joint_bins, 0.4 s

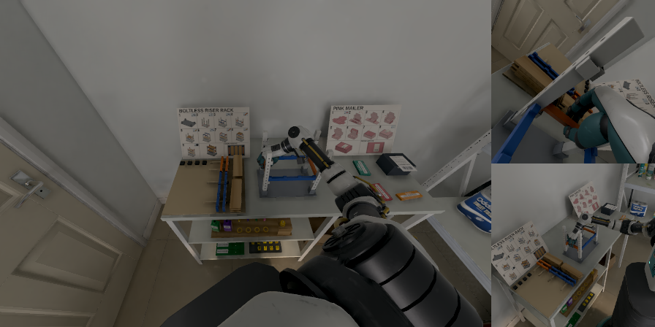R joints 15 51 86 90 -74 -67, 475 -420 137, 21 9 -97, 50 85 19, 7, tips 15 35 124, 24 58 125, 7 57 125, -10 43 56, -22 42 51. Torso joints 457. Base. Camera 59 -49 712, 60 -37 -71, -53 -85 0

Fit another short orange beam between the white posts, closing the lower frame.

131 124 130 114 119 132 0 128 128 128 128 128 128 128 128 128 128 128 128 128 128 128 128 128 128 128
